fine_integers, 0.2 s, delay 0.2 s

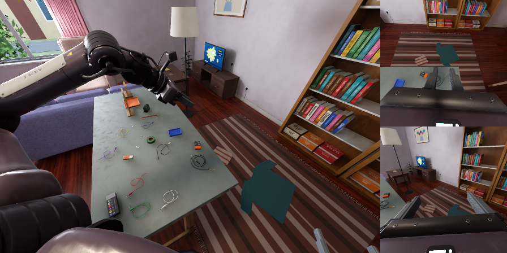R 357 -332 1074, 98 8 -16, 9 -99 6, 110. L 523 216 1294, 53 -51 -68, -70 -72 0, 26. Base. Head 24 42. Camera 129 35 1563, 68 30 -67, 41 -91 0
35707,-33161,107431,-23752,-1700,-20332,11000,52337,21599,129400,24344,-9900,10709,2600,0,0,0,4173,7322

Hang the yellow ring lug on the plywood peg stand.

35731,-33146,107437,-23736,-1690,-20346,11000,52861,21443,119607,23722,-10993,10119,2600,10,4,-2,4169,7323
